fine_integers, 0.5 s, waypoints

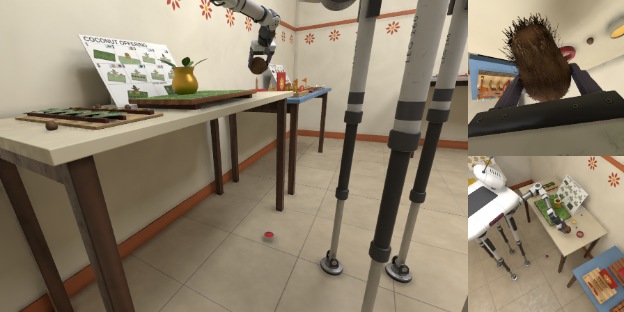R 470 -535 924, 26 -59 -76, 91 41 0, 83. Base. Camera 430 701 866, 14 -93 -33, -99 -14 -5
47033,-53490,92431,13593,21027,-5040,8273,0,0,0

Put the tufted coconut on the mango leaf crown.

50011,-50651,104528,9468,26633,-1550,6751,2,-17,-1
